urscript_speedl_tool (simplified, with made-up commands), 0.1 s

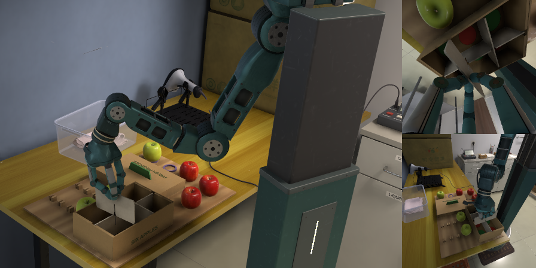R -166 831 1304, 28 94 -19, 95 -30 -11, 0, tips 0 -6 150, 9 5 152, -5 3 151. Base. Camera 1714, 4 44 90, 100 -9 0

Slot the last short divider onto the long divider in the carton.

speedl(in_tool([0.001, 0.000, 0.050, 0.19, 0.08, -0.01]), a=5)
rq_move(195)
set_thumb([0.000, 0.000, 0.000])
set_index([0.000, 0.000, 0.000])
set_middle([0.000, 0.000, 0.000])
set_base([0.000, 0.000, 0.00])
